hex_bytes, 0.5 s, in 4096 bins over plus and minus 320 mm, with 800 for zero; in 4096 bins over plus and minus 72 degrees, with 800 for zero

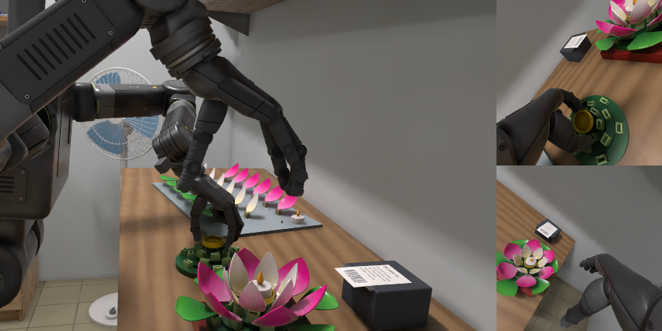R -3 123 494, 0 100 0, 97 0 25, 96, tips 15 -12 123, 21 106 124, 4 106 125, -13 107 122, -28 104 102. L -53 363 939, 0 100 0, -98 0 21, 55, tips 15 -11 124, 23 -82 126, 6 -82 125, -10 -40 66, -21 -39 60. Base. Camera 425, 1 21 98, 100 -6 0

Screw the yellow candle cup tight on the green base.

7FD8018018008008000008008008008008008008008008008008008008008008008028037FE80680A46485A8017DF800800821800800824800800800800800800800800800800
